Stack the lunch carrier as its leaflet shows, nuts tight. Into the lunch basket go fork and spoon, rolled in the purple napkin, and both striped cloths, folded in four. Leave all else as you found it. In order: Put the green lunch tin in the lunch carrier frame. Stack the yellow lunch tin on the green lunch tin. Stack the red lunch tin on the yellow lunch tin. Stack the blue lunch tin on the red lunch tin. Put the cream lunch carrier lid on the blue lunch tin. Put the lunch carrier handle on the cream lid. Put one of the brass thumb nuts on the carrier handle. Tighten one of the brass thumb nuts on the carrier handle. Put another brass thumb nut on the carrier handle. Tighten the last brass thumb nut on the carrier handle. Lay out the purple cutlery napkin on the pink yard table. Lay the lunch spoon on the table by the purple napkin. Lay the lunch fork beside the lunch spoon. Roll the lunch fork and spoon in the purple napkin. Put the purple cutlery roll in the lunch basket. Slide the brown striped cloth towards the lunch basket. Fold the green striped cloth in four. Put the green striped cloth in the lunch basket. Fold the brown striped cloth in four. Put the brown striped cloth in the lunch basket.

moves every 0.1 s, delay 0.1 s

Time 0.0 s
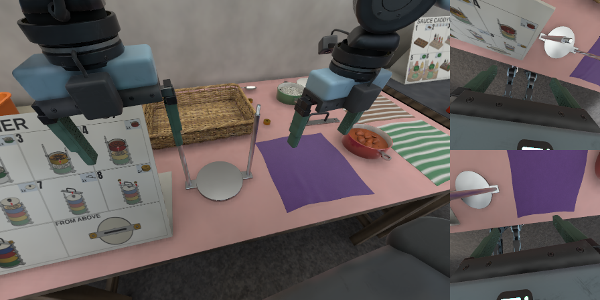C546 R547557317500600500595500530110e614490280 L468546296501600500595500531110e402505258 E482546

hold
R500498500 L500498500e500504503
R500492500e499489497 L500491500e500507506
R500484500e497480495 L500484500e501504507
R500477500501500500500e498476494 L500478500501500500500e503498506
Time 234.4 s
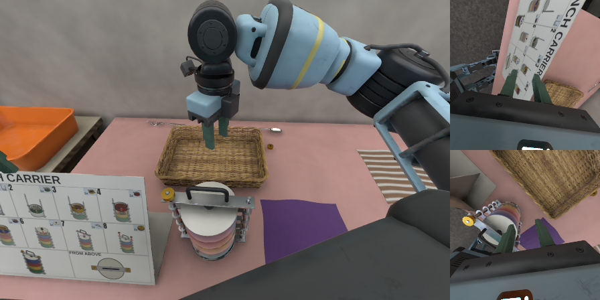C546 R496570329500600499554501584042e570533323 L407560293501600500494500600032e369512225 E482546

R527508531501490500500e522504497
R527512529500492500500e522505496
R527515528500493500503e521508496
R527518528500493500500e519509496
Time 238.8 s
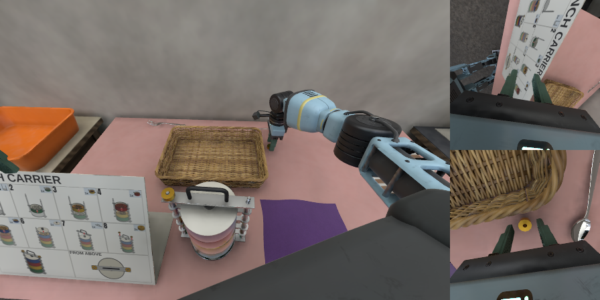C546 R552637391500600500505500600048e575563320 L407561293500600500494500600032e369512225 E482546

R500505500
R500505500
R500505500
R500505500
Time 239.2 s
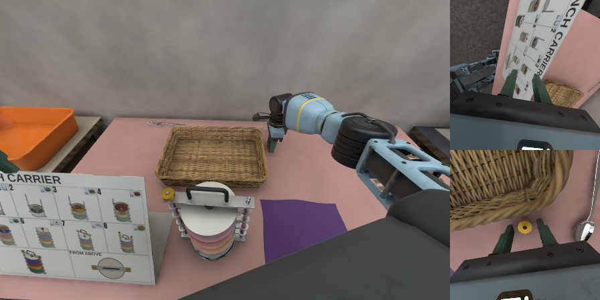C546 R552640391500600500505500600048e574565320 L407561293500600500494500600032e369512225 E482546

hold
hold
hold
R500500500500500500496
hold
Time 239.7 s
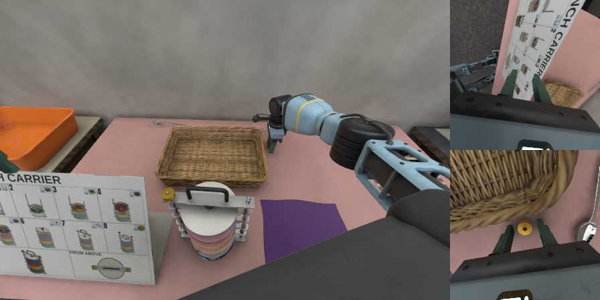C546 R552641391500600500505500600048e573565320 L407561293500600500494500600032e369512225 E482546

R500500500500500500496
hold
R500500500500500500496
hold
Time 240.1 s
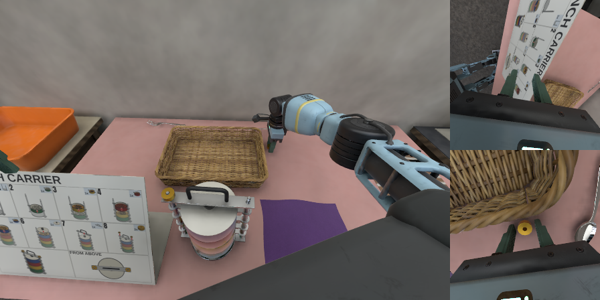C546 R552641391500600500505500600040e573565320 L407561293500600500494500600032e369512225 E482546

R500500500500500500496
hold
R500500500500500500496
hold
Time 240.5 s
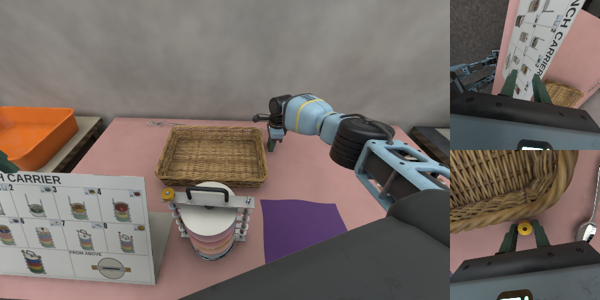C546 R552641391500600500505500600032e573565320 L407561293500600500494500600032e369512225 E482546

R500500500500500500496
hold
R500500500500500500496
R500500500500500500505
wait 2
R501492500
R501482499
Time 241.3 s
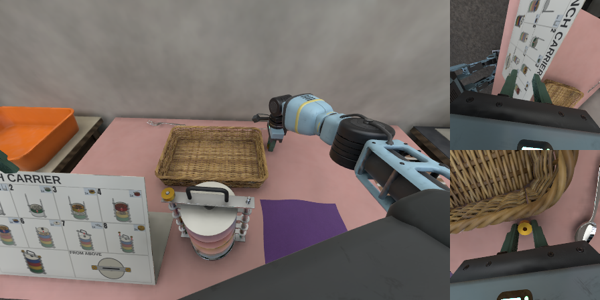C546 R552641391500600500505500600027e573565320 L407561293500600500494500600032e369512225 E482546

R502472499
R503466498
R503461497
R502460495
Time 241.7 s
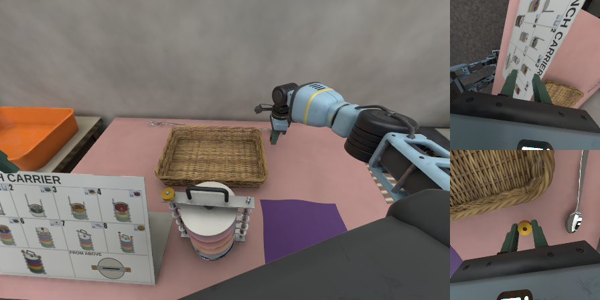C546 R553628391500600500506500600027e580560320 L407561293500600500494500600032e369512225 E482546

R500463489e521481498
R496467482e523482496
R493471474
R490473470499500500500
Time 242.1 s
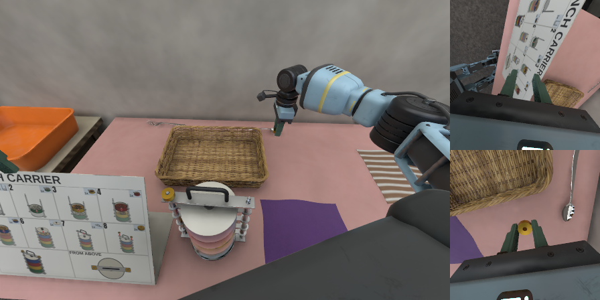C546 R552612385500600500506500600027e590552318 L407561293501600500494500600032e369512225 E482546

R489475468
R488475467
R489475467
R489475467
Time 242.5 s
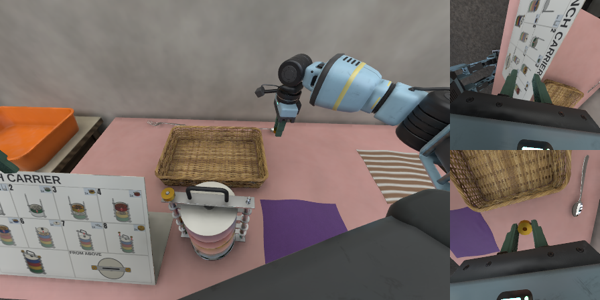C546 R547600371500600500506500600027e600548315 L407561293501600500494500600032e369512225 E482546

R488475467
R488475468
R488475468e506488497
R488475468
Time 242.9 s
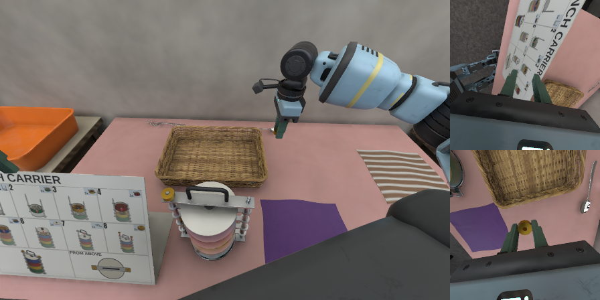C546 R542589356499600500506500600027e605545312 L407561293501600500494500600032e369512225 E482546

R488475467
R488476467
R487478467500500499500
R486481466
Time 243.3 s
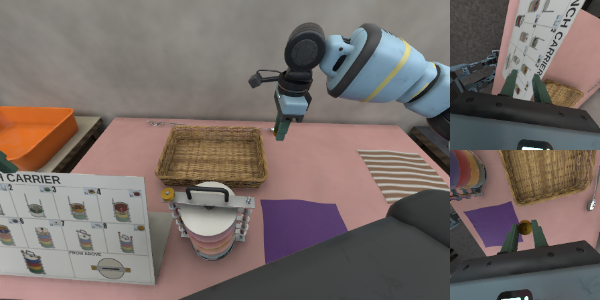C546 R536578342500600500506500600027e606540311 L407560293500600500494500600032e369512225 E482546

R483483465
R481487465
R481488465e489488505
R481488465499501500500e487488506
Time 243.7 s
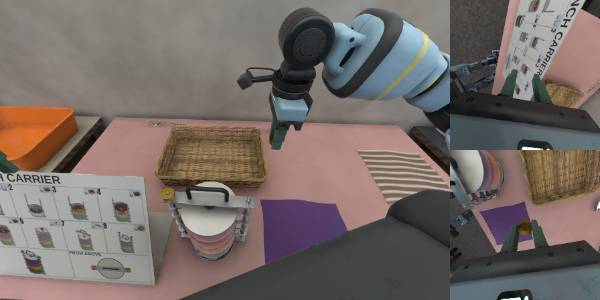C546 R529572326500600500506500600027e603536313 L407560293500600500494500600032e369512225 E482546

R481488464
R480490464
R481492465
R482496467
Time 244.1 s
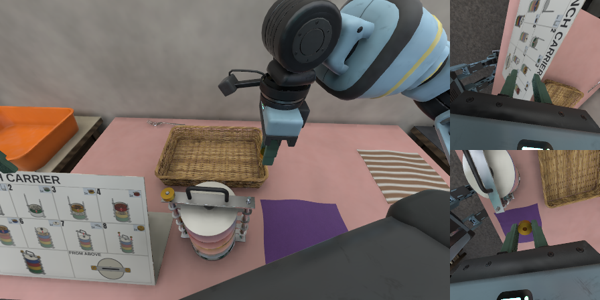C546 R520566310500600500507500600027e596531316 L407560293500600500494500600032e369512225 E482546

R483502471
R486508476
R490510483
R493508488
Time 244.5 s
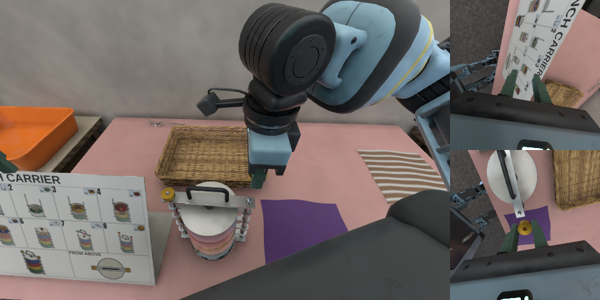C546 R513568298500600500507500600027e587529319 L407560293500600500494500600032e369512225 E482546

R497505494
hold
R500500500
hold
hold
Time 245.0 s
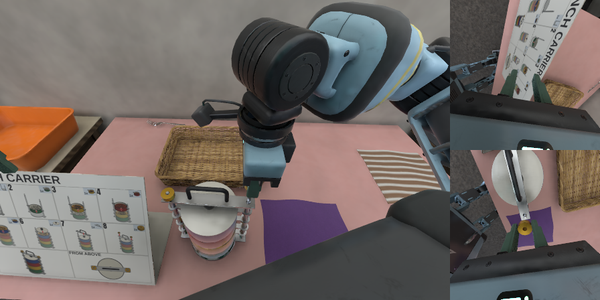C546 R512570296500600499507501600027e584530320 L407560293500600500494500600032e369512225 E482546

R500505500
R500510500
R500513500
R500513500
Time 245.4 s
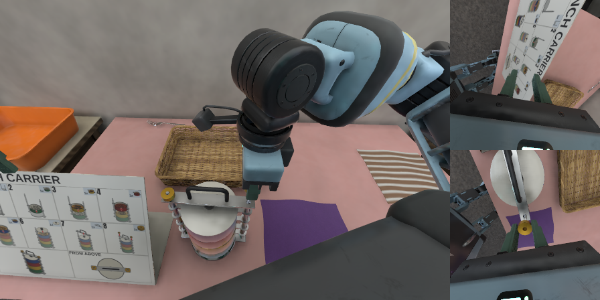C546 R512573296500600500507500600027e584531320 L407560293500600500494500600032e369512225 E482546

R500512500e502503500
R500511500
R500507500
hold
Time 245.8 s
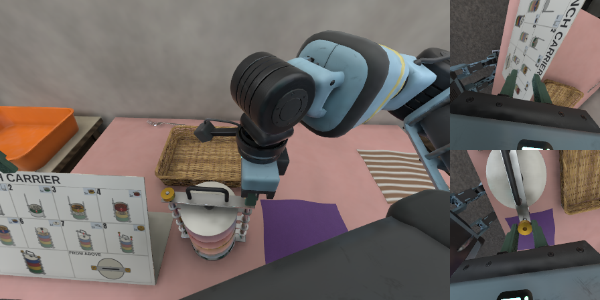C546 R512578296500600500507500600027e585533320 L407560293500600500494500600032e369512225 E482546

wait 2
R500500500
R500501500
R500502500
R500502500
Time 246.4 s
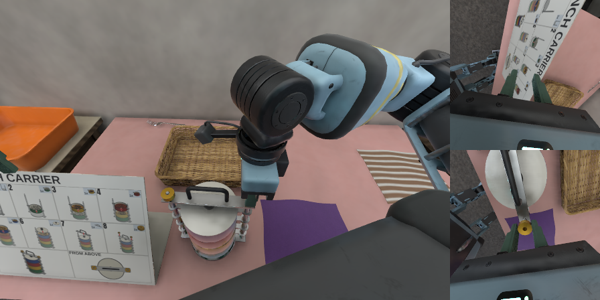C546 R512579296500600500507500600027e585534320 L407560293500600500494500600032e369512225 E482546

R500502500
R500502500
R500502500
R500502500
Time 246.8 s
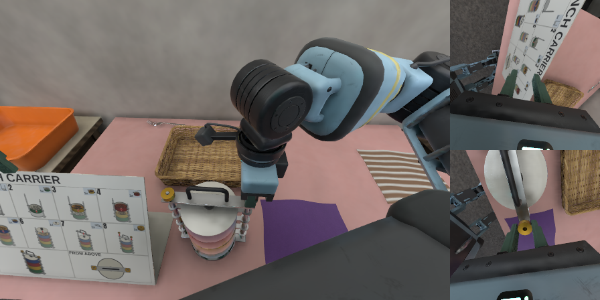C546 R512580296500600500507500600027e585534320 L407560293500600500494500600032e369512225 E482546

R500502500
R500502500
R500502500
R500502500
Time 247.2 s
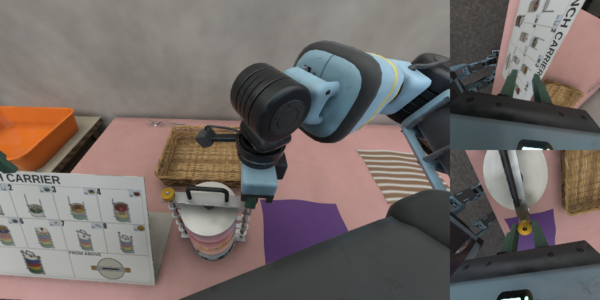C546 R512581296500600500507500600027e585535320 L407560293500600500494500600032e369512225 E482546

R500502500
R500502500
R500502500
R500502500
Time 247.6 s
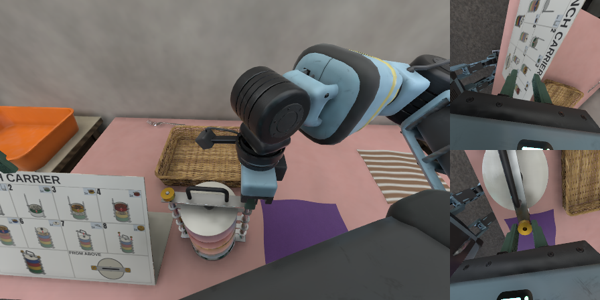C546 R512582296500600500507500600027e585536320 L407560293500600500494500600032e369512225 E482546

R500502500
R500503500
hold
hold
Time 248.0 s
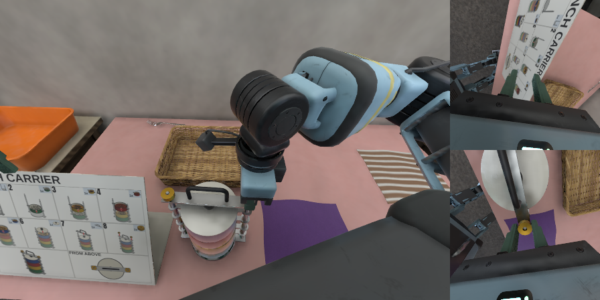C546 R512583296500600500507500600027e585536320 L407560293500600500494500600032e369512225 E482546

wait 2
R500501500
R499502500
R500502500
R500502500500506500500
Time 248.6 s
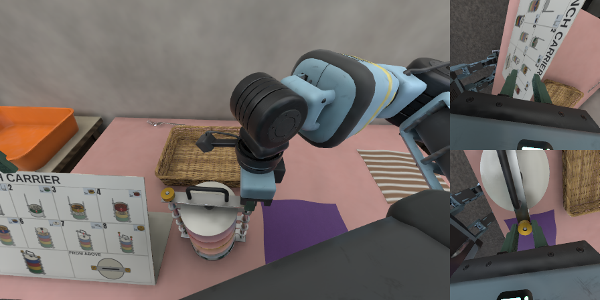C546 R512583296500600500507500600027e585537320 L407560293500600500494500600032e369512225 E482546

R499502500500515500500
R499502500500524500500
R499502500500530500500
R500502500500535500500
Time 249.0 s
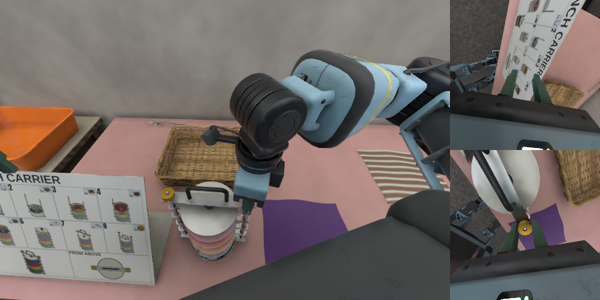C546 R512583296500600500533500594027e585536320 L407560293500600500494500600032e369512225 E482546

R500502500500538500500
R500501500500540500500
R500501500500541500500
R499501500500540500500
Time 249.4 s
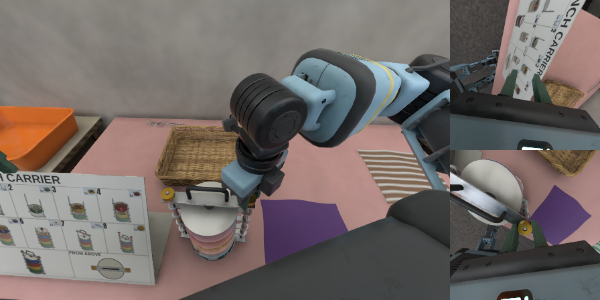C546 R512583296500600500579500561027e585535320 L407560293500600500494500600032e369512225 E482546

R499502500500540500500
R499502500500540500500
R500502500500540500500
R499501500500540500500
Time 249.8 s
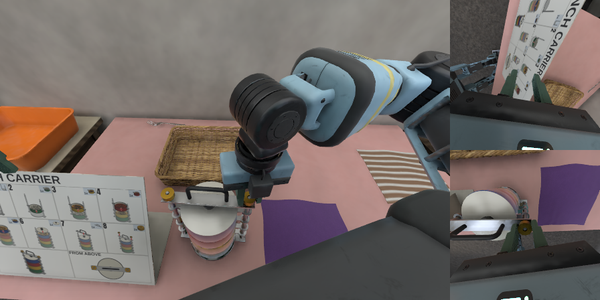C546 R512583296501600500600499506027e585534320 L407560293500600500494500600032e369512225 E482546

R499501500500539500500
R499502500500538500500
R499502500500530500500
R499502500500516500500
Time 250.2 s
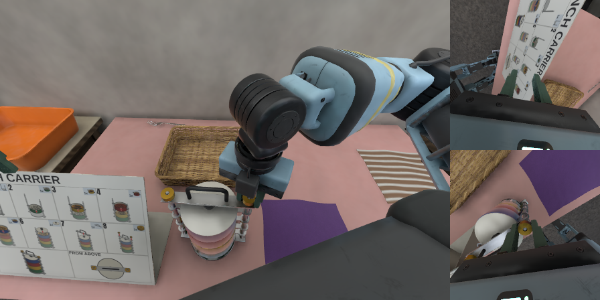C546 R512584296501600500587499451027e585533320 L407560293500600500494500600032e369512225 E482546

hold
hold
R499501500500500501507
hold
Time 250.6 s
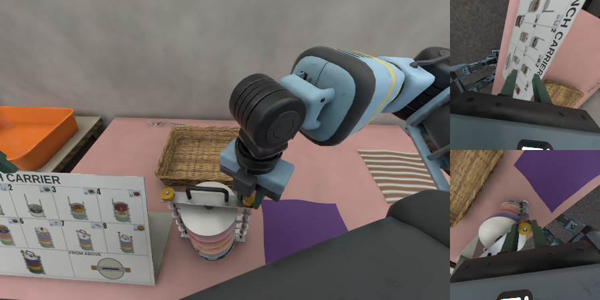C546 R512584296501600500583499444027e585533320 L407560293500600500494500600032e369512225 E482546

hold
R499502500
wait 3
R500500500500500500515
hold
hold
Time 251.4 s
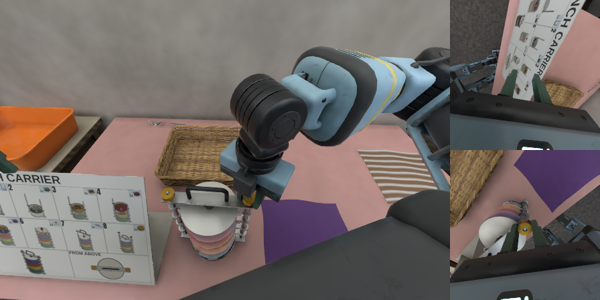C546 R512584296500600500582500443030e585533320 L407560293500600500494500600032e369512225 E482546

hold
R500500500
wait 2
R500500500500492500500
R500500500500473500500
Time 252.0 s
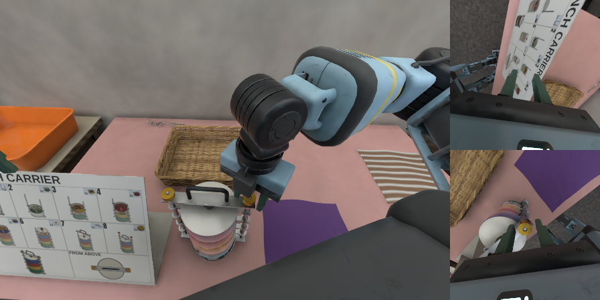C546 R512584296500600500582500443042e585533320 L407560293500600500494500600032e369512225 E482546

R500500500500458500500
R500500500500452500500
R500500500500450500500
R500500500500450500500
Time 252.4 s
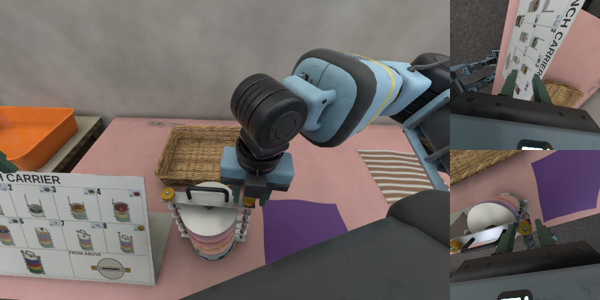C546 R512584296500600500600500494042e585535320 L407560293500600500494500600032e369512225 E482546

R500500500500451500500
R500500501500451500500
R500500501500451500500
R500501500500451500500
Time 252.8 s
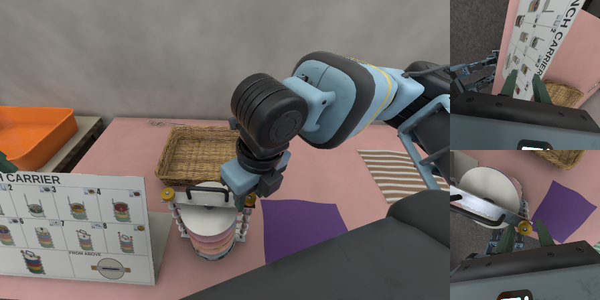C546 R512583296500600500577500564042e585538320 L407560293500600500494500600032e369512225 E482546

R500501499500451500500
R500500499500451500500
R500500500500451500500
R500500500500451500500
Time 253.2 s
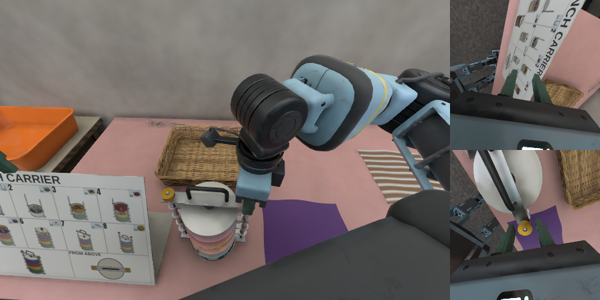C546 R512584296500600500513500599042e584541321 L407560293500600500494500600032e369512225 E482546

R500500500500451500500
R500500501500451500500
R500500501500451500500
R500500500500462500500
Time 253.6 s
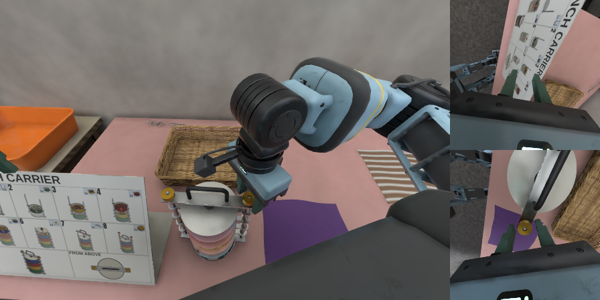C546 R512584296500600499442501582042e584544321 L407560293500600500494500600032e369512225 E482546

R500500499500481500500
hold
R500500500
hold
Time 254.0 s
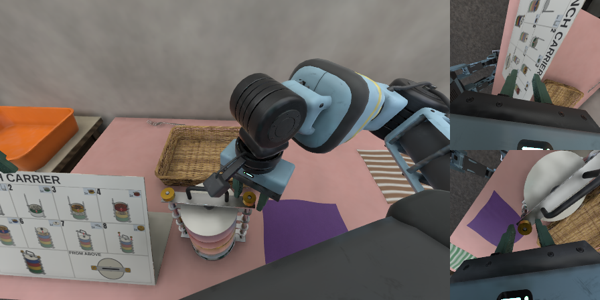C546 R512584296500600499417501556042e583546321 L407560293500600500494500600032e369512225 E482546

hold
R500500500500501500497
hold
R500500500500500500497
hold
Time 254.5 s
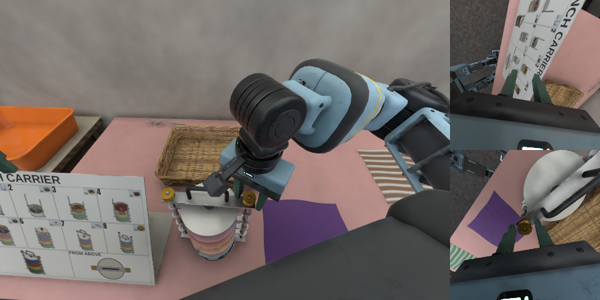C546 R512584296500600499418501557039e583546321 L407560293500600500494500600032e369512225 E482546

R500500500500500500497
hold
R500500500500500500497
hold
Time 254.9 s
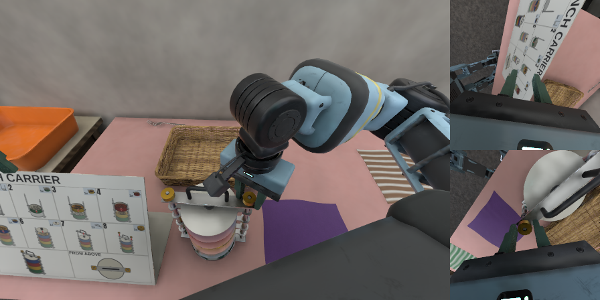C546 R512584296500600499418501557033e583546321 L407560293500600500494500600032e369512225 E482546

R500500500500500500497
hold
R500500500500500500497
hold
R500500500500500500497
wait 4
R500500500500503500500
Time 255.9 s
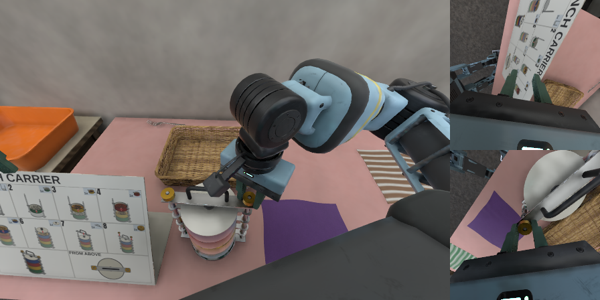C546 R512584296500600499418501557027e583546321 L407560293500600500494500600032e369512225 E482546

R500500500500509500500
R500500500500514500500
R500500500500516500500
R500500500500516500500
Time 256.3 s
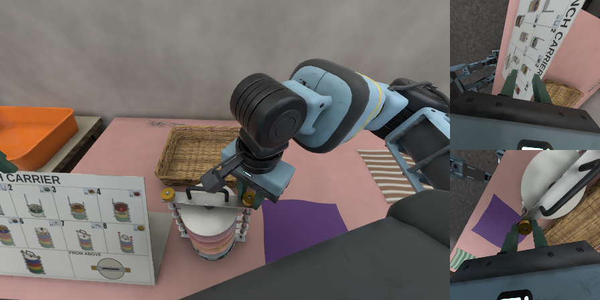C546 R512584296500600499425501566027e583545321 L407560293500600500494500600032e369512225 E482546

R500500500500515500500
R500500500500515500500
R500500501500515500500
R500500501500515500500
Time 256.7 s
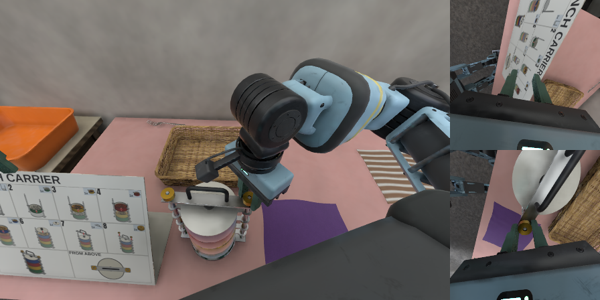C546 R512584296500600499443501582027e584545321 L407560293500600500494500600032e369512225 E482546

R500500500500515500500
R499500500500515500497
R499500500500515500500
R500500500500515500497
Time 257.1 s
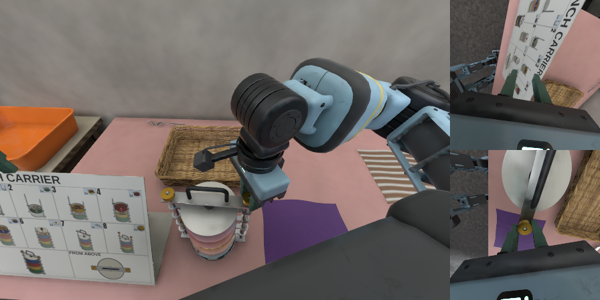C546 R512584296500600499463501593026e584545321 L407560293500600500494500600032e369512225 E482546

R500500500500515500497
R500500500500515500500
R500500500500515500500
R500500500500515500497
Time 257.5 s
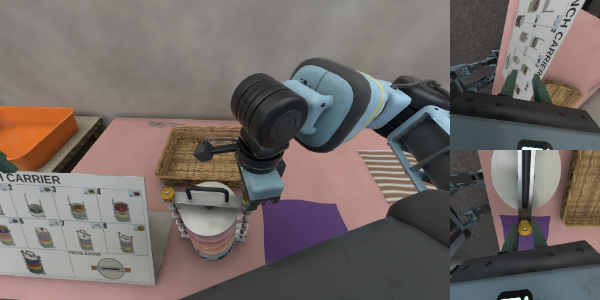C546 R512584296500600499486501599026e584544321 L407560293500600500494500600032e369512225 E482546

R500500501500515500500
R500500500500512500500
hold
hold
